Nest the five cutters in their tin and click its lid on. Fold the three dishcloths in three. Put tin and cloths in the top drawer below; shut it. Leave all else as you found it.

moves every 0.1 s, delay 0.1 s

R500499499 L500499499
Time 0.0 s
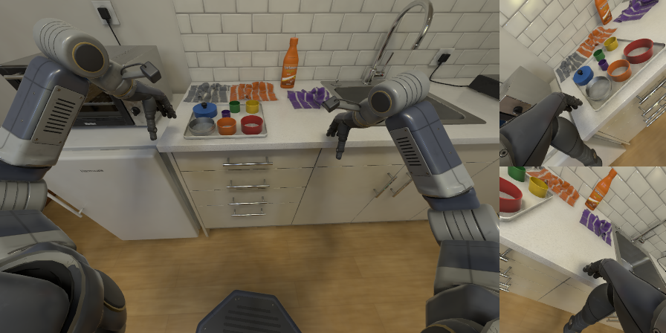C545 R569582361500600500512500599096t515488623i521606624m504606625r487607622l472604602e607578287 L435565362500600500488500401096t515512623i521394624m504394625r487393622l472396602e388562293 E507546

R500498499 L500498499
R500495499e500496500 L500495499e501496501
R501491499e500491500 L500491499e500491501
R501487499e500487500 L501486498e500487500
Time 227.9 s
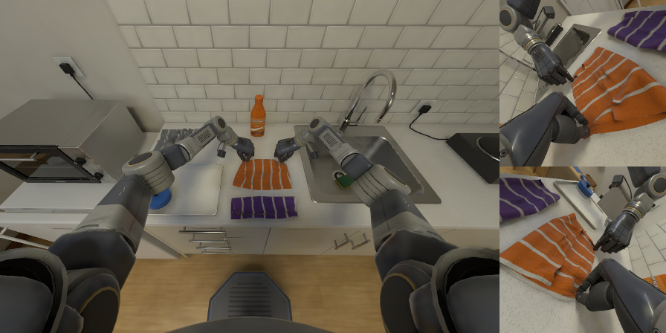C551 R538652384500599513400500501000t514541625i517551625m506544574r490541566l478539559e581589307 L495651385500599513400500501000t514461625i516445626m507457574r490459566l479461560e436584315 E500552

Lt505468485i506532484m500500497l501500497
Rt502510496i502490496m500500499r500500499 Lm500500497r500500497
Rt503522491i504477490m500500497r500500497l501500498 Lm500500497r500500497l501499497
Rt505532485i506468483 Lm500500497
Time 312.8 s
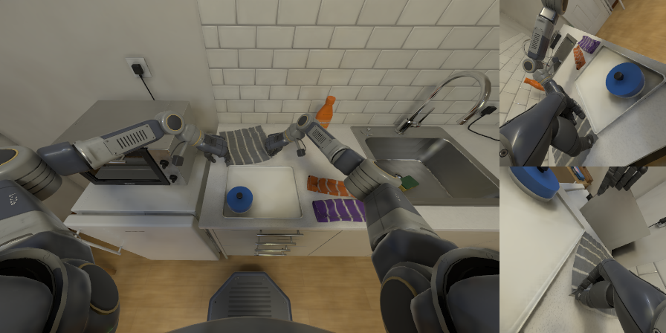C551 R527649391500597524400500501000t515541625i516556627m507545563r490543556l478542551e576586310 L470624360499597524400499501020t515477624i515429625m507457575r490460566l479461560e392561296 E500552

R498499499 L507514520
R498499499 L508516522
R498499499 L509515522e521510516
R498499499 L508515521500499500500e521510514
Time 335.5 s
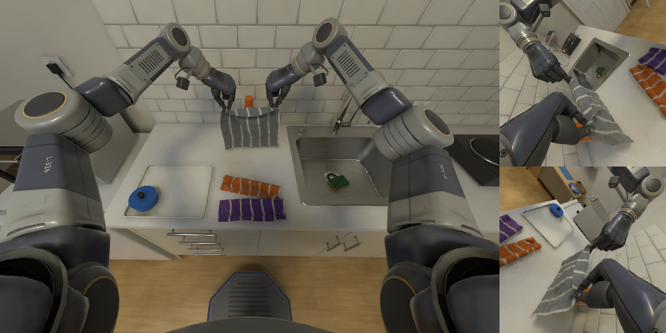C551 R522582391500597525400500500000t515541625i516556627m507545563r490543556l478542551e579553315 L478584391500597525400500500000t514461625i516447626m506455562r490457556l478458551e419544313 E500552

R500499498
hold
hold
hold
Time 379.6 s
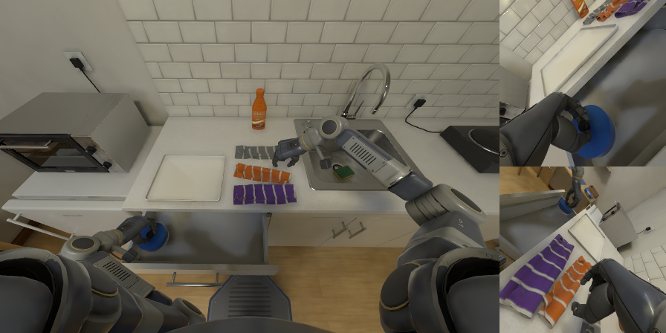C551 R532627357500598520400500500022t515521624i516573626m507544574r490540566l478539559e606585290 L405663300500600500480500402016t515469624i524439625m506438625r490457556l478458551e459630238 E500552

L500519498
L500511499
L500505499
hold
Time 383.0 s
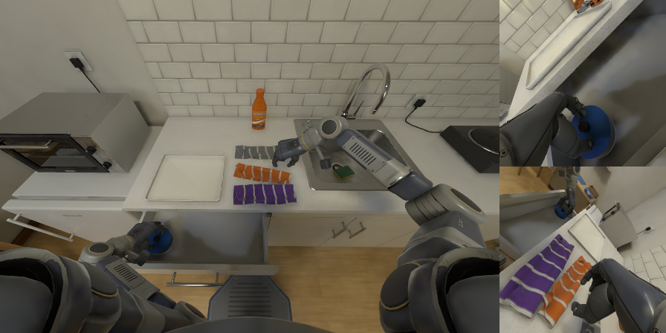C551 R532627357500598520400500500022t515521624i516573626m507544574r490540566l478539559e606585290 L405675300500600500480500402040t515481624i524426625m506426625r490460564l478461560e462630237 E500552

L500476499
L502472499500502500500
L505469499500504500500
L508467500500506500500
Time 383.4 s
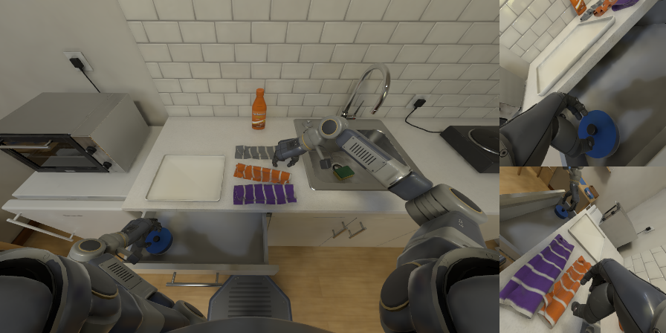C551 R532627357500598520400500500022t515521624i516573626m507544574r490540566l478539559e606585290 L405667300500600500479500402040t515481624i524426625m506426625r490460566l478461560e460630237 E500552

L510466500500508499500
L512466499500509499500
L513468500500510500500
L517473503500511500500
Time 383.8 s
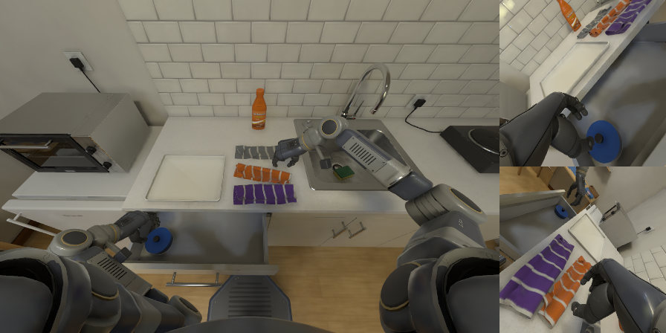C551 R532627357500598520400500500022t515521624i516573626m507544574r490540566l478539559e606585290 L410650300500600500467500405040t515481624i524426625m506426625r490460566l478461560e456631240 E500552

L521478505500512500500
L524484507501514500500
L526490509501516500500
L528492511501516500500
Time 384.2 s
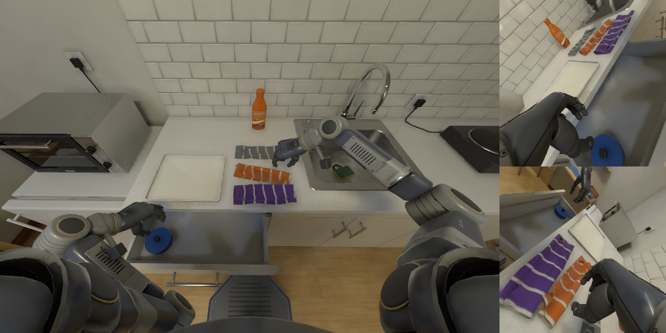C551 R532627357500598520400500500022t515521624i516573626m507544574r490540566l478539559e606585290 L419640302499600501450500413040t515481624i524426625m506426625r490460566l478461560e452631242 E500552

L529492511501516499500
L529492510501516499500
L528492510502516500500
L528492511502516500500
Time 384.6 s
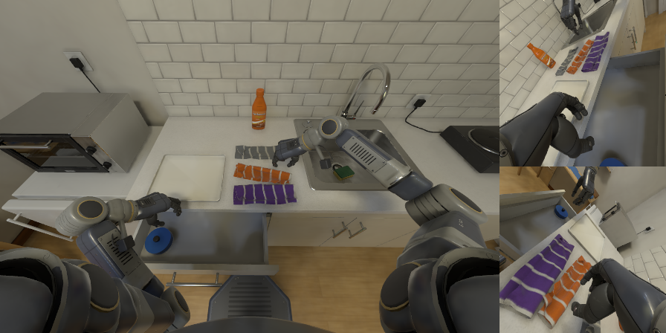C551 R532627357500598520400500500022t515521624i516573626m507544574r490540566l478539559e606585290 L432637308499600502430501429040t515481624i524426625m506426625r490460566l478461560e448632244 E500552

L529492511501515500500
L529493511501515500500
L529494513502515500500e485499513
L531497517502515500500e485498515
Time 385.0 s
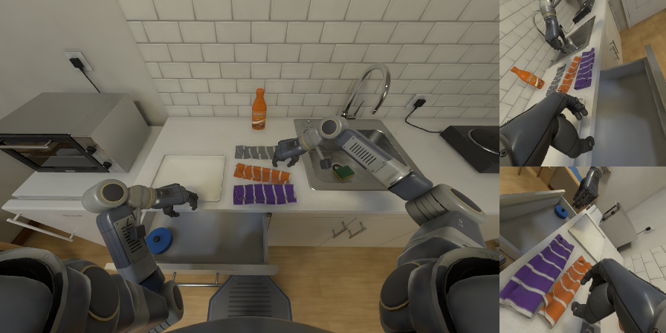C551 R532627357500598520400500500022t515521624i516573626m507544574r490540566l478539559e606585290 L445633313499600504415502448040t515481624i524426625m506426625r490460566l478461560e444631248 E500552

L532500520501514499500
L533502522501514499500
L533503523502514499500
L534503524502514499500
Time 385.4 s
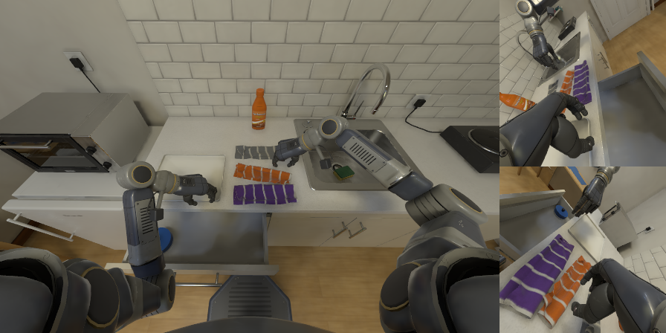C551 R532627357500598520400500500022t515521624i516573626m507544574r490540566l478539559e606585290 L458633321501600505406502466040t515481624i524426625m506426625r490460566l478461560e438630256 E500552

L534503524502513499500
L533503524502513499500
L532503523502513499500
L525502517502510499500
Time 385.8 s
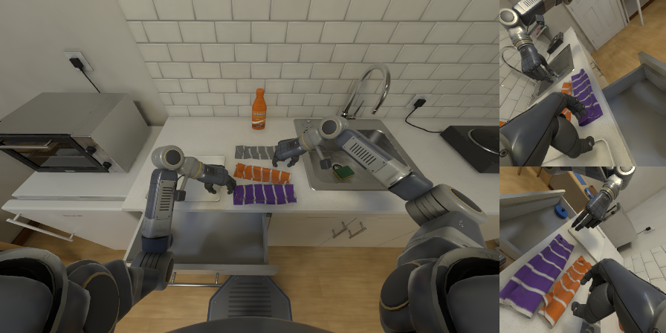C551 R532627357500598520400500500022t515521624i516573626m507544574r490540566l478539559e606585290 L475635333503600507401503489040t515481624i524426625m506426625r490460566l478461560e435627269 E500552

L516501511501506499500
L507500505501503500500
hold
hold
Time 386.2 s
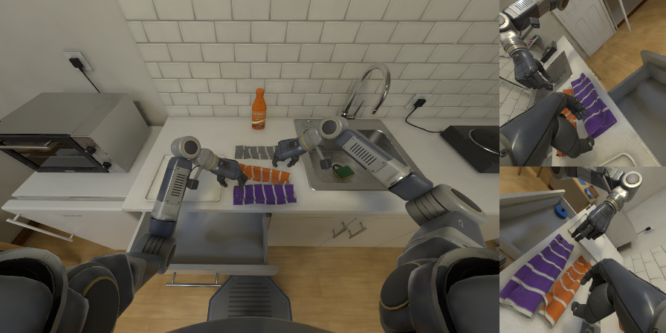C551 R532627357500598520400500500022t515521624i516573626m507544574r490540566l478539559e606585290 L483636339504600508400504501040t515481624i524426625m506426625r490460566l478461560e435624276 E500552

hold
hold
hold
L499500500
hold
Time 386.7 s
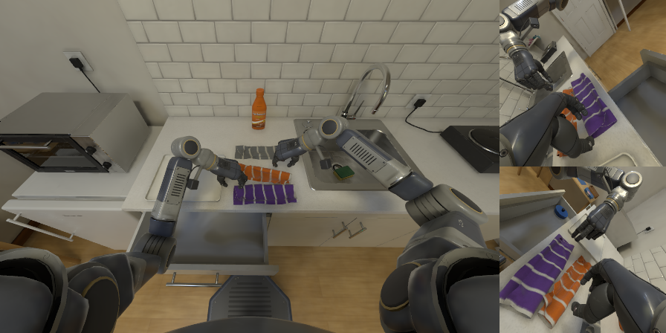C551 R532627357500598520400500500022t515521624i516573626m507544574r490540566l478539559e606585290 L483636339504600508400504501040t515481624i524426625m506426625r490460566l478461560e435624276 E500552

L499499499
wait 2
Lt500501500i499498500
Lt500507502i498490502m499510495
Lt500518501i495479501m499522480
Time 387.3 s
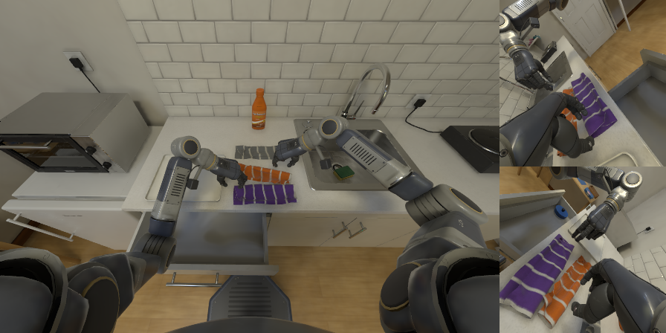C551 R532627357500598520400500500022t515521624i516573626m507544574r490540566l478539559e606585290 L483636339504600508400504501040t515481624i524426625m506426625r490460566l478461560e435624276 E500552

Lt501526500i495475499m500528461
Lt501523497i494480496m501519457
Lm501507473
hold
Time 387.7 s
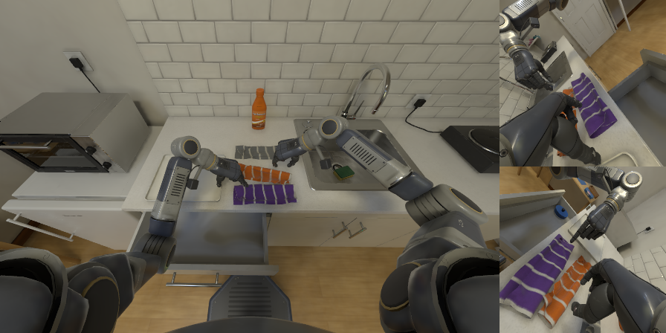C551 R532627357500598520400500500022t515521624i516573626m507544574r490540566l478539559e606585290 L483636339504600508400504501066t515508624i517398625m506456581r490460566l478461560e435624276 E500552

Li499496499m500500497
Lt500501500m500500498
Lt499492502i499503501
R501501497 L500500499t500482501i500513501
